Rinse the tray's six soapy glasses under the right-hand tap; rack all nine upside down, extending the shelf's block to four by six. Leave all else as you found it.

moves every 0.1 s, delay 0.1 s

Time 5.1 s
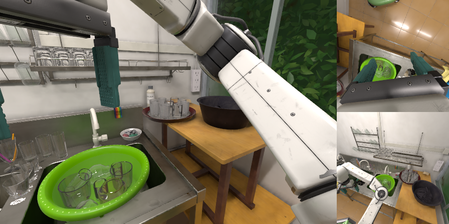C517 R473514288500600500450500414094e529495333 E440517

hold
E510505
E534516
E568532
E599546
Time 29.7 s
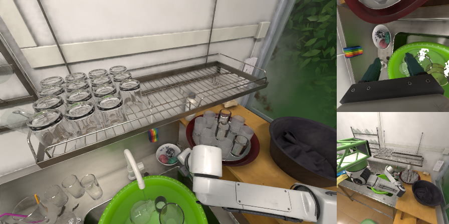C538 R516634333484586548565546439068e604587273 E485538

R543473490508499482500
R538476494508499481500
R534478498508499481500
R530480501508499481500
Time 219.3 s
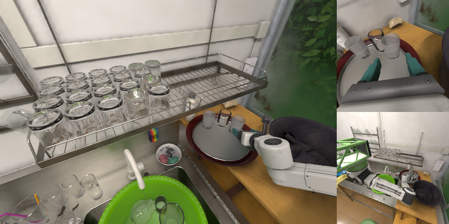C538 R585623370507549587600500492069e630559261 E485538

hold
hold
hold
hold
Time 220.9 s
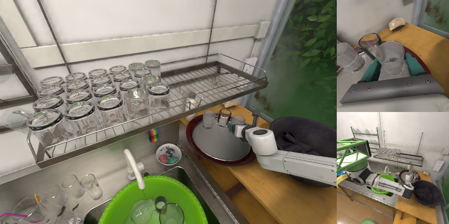C538 R587630388506548587600500493069e621565271 E485538

R500500500500500500460
R500500500500500500460
R500500500500500500460
R500499500500500500490
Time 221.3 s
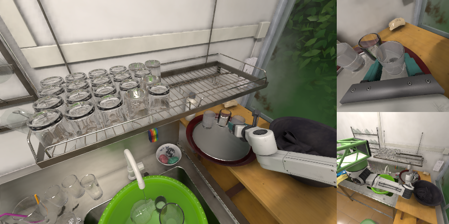C538 R587630388506548587600500493060e621565271 E485538

R500499499500500500490
R500499499500500500490
hold
hold
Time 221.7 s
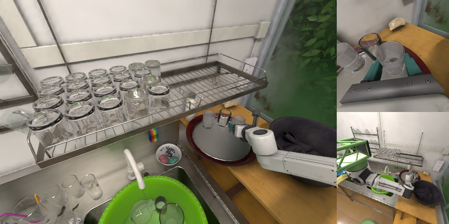C538 R587630388506548587600500493060e621565271 E485538

hold
hold
hold
hold
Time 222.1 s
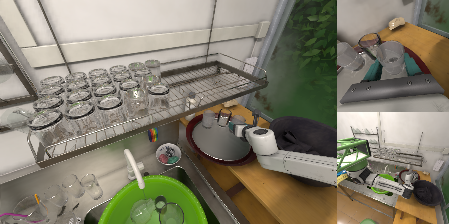C538 R587630388506548587600500493060e621565271 E485538

hold
R500499500
hold
hold
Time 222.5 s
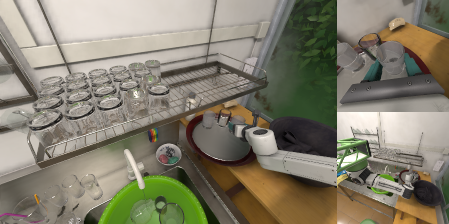C538 R587630388506548587600500493060e621565271 E485538

R500485495
R499473488
R499473473
R497482458
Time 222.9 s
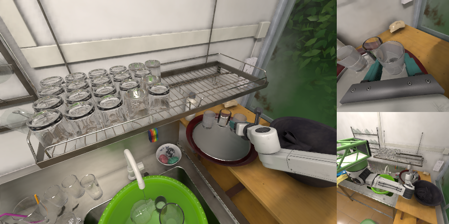C538 R587624385506548587600500493060e624560270 E485538

R496489449
R496495446
R495498445e518497468
R491498446
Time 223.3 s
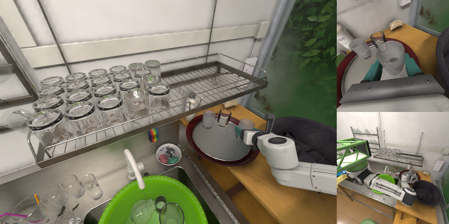C538 R585619366507548587600500493060e633556258 E485538

R481498450500499500500
R471499456500498500500
R459499467500497500500
R451500476500497500500
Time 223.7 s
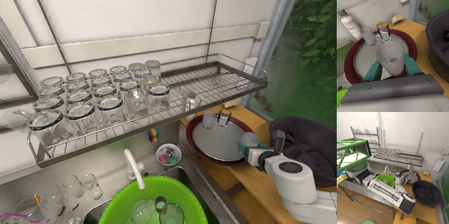C538 R578618345505549587600500494060e637556249 E485538

R446500482500496500500
R446500483500496500500
R446501484500496501500
R446503484500496501500
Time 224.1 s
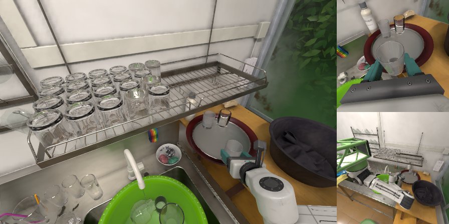C538 R557618336501549587600499499060e631564257 E485538

R448507483500496500500
R449512481500496500500
R451517480501496500500e465534515
R454522480500496500500e465534511
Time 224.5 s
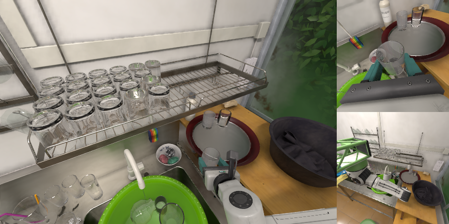C538 R535621329496549587600500505060e618575268 E485538

R457527480500496500500e466532507
R460531479500496500500
R462533479500496500500
R462534479500496500500
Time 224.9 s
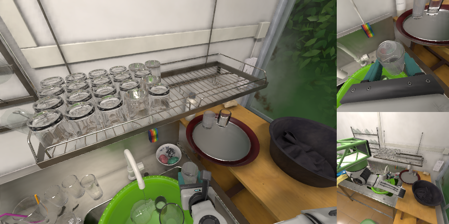C538 R516633320491549587599500510060e604590271 E485538

R462535479500497500500
R462534479500497500500
R460532484500497501500
R457529492500497501500
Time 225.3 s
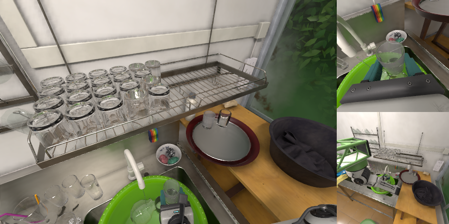C538 R500648311487548587599499515060e588601270 E485538

R454523503500497500500
R455517513
R462510518
R472504517
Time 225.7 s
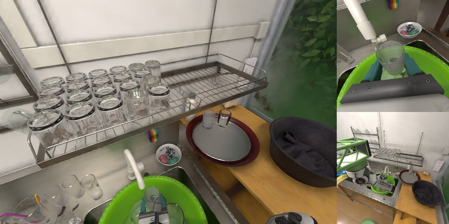C538 R481658312484548586598500518060e571608269 E485538

R485500511
R495499505
hold
hold
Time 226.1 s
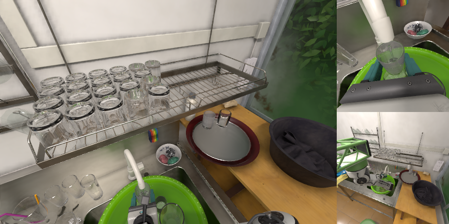C538 R473660316484549586598500519060e563609270 E485538

hold
hold
hold
hold
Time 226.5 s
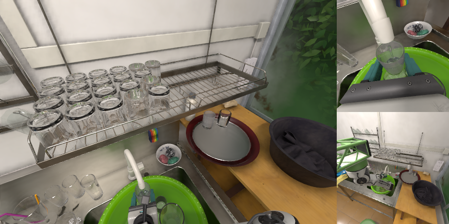C538 R473660317484548586598500519060e563609270 E485538

hold
hold
hold
hold
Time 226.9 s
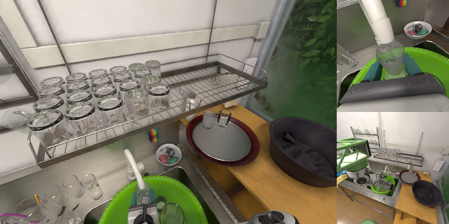C538 R474660317484548586598500519060e564609270 E485538

hold
hold
hold
hold
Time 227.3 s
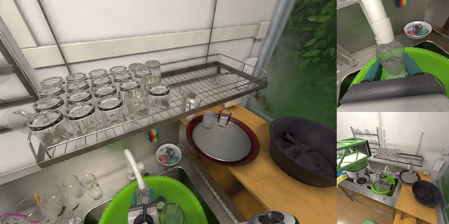C538 R474660317484548586598500519060e563609270 E485538

hold
hold
hold
hold
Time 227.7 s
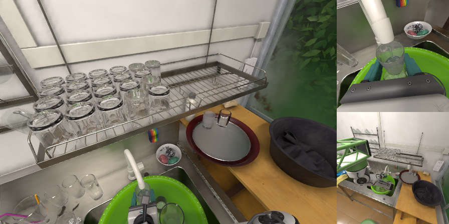C538 R474660317484548586598500519060e563609270 E485538

hold
hold
hold
hold
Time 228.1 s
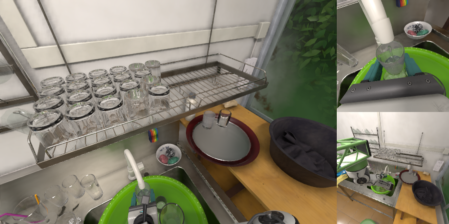C538 R474660317484548586598500519060e563609270 E485538

hold
hold
hold
hold
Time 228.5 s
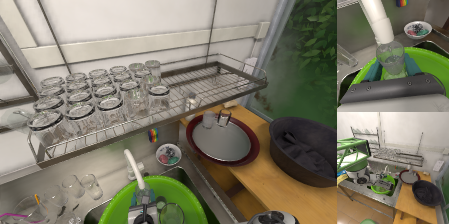C538 R474660317484548586598500519060e563609270 E485538

hold
hold
hold
hold
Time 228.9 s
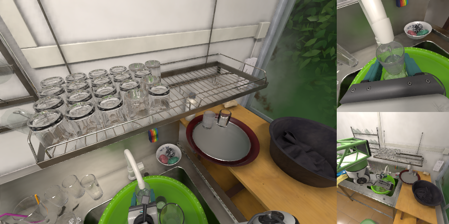C538 R474660317484548586598500519060e563609270 E485538

hold
hold
hold
hold
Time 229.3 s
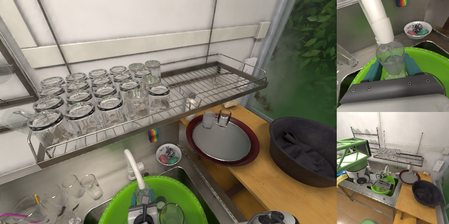C538 R474660317484548586598500519060e564609270 E485538

hold
hold
hold
hold
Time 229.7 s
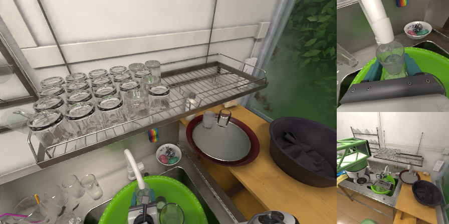C538 R474660317484548586598500519060e564609270 E485538

hold
hold
hold
hold
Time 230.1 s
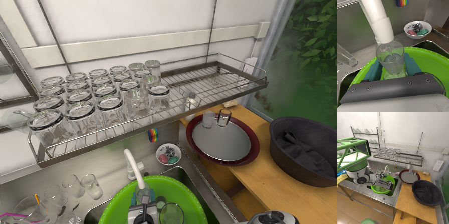C538 R474660317484548586598500519060e564609270 E485538

hold
hold
hold
hold
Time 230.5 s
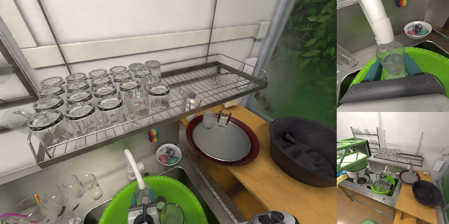C538 R474660317484548586598500519060e564609270 E485538

hold
hold
hold
hold
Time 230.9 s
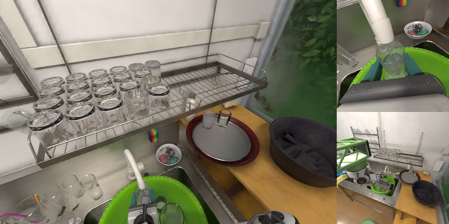C538 R474660317484548586598500519060e564609270 E485538

hold
hold
hold
hold
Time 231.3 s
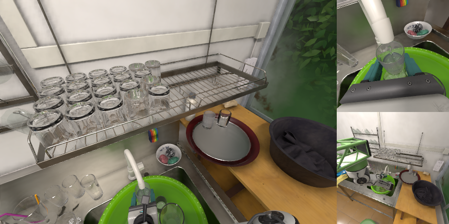C538 R474660317484548586598500519060e564609270 E485538

hold
hold
hold
hold
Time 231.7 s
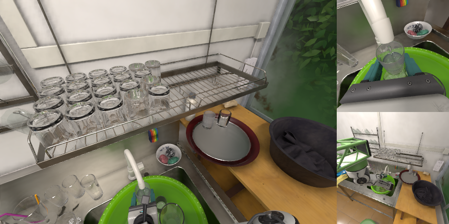C538 R474660317484548586598500519060e564609270 E485538

hold
hold
hold
hold
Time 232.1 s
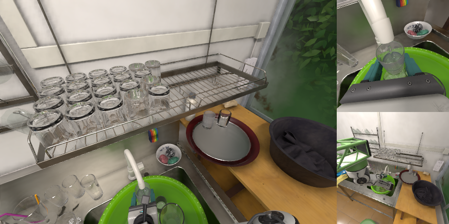C538 R474660317484548586598500519060e564609270 E485538

hold
hold
hold
hold
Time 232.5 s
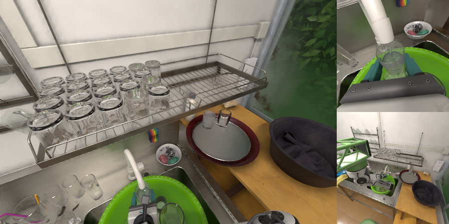C538 R474660317484548586598500519060e564609270 E485538

hold
hold
hold
hold
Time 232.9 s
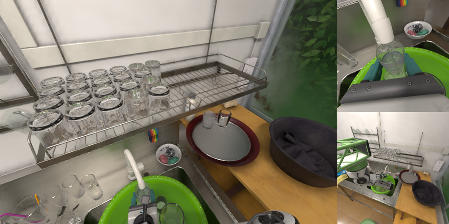C538 R474660317484548586598500519060e564609270 E485538

hold
hold
hold
hold
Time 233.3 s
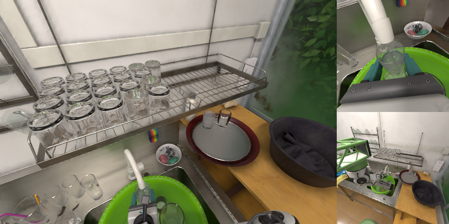C538 R474660317484548586598500519060e564609270 E485538

hold
hold
hold
hold
